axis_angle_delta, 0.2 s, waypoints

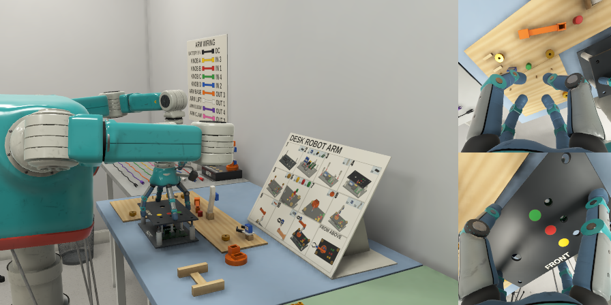R 346 13 65, 0 1 -100, -100 3 0, 113, tips 0 -64 124, 88 0 116, 0 63 124, -87 0 116. L 445 219 142, 0 1 -100, 26 -96 -1, 36, tips 0 25 123, 24 0 123, 0 -24 123, -24 0 123. Base. Camera 5 -1112 450, 42 89 -19, 90 -43 -1

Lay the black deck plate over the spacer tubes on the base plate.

right position: 0.0 0.0 -0.5; gripper: 9.9; thumb: 0.0 3.0 0.0; index: -0.5 0.0 0.3; middle: 0.0 -4.3 -0.3; ring: 0.5 0.0 0.3
left position: 0.0 0.0 -0.1; gripper: 3.6; thumb: 0.0 0.0 0.0; index: 0.0 0.0 0.0; middle: 0.0 0.0 0.0; ring: 0.0 0.0 0.0
base: 0.0 0.0 0.1
